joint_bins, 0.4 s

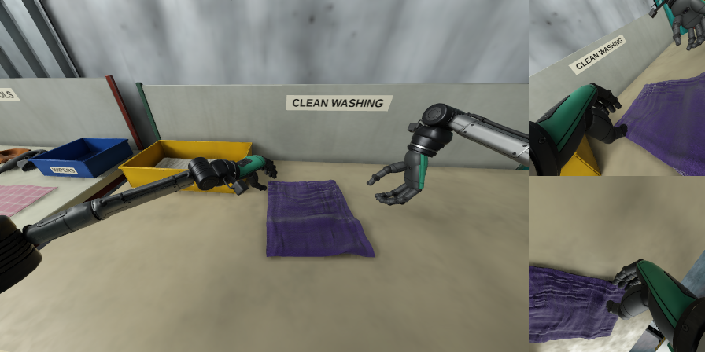R joints 99 43 -83 56 103 -101 119, 605 -273 938, 3 78 -63, -31 -59 -74, 33, tips 15 22 124, 21 71 125, 4 71 125, -13 71 122, -28 73 109. L joints 79 48 -76 99 58 -23 25, 632 47 932, 35 -40 -85, -68 51 -52, 34, tips 15 -22 124, 21 -71 125, 4 -71 125, -12 -71 121, -27 -73 109. Torso joints 201. Base. Head 6 24. Camera 172 9 1267, 82 9 -56, 10 -100 -2

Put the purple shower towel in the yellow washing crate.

134 144 122 174 104 132 120 89 128 128 128 128 128 128 128 128 128 128 128 128 128 128 128 116 130 141 148 90 102 166 89 128 128 128 128 128 128 128 128 128 128 128 128 128 128 128 128 128 128 128 128 128
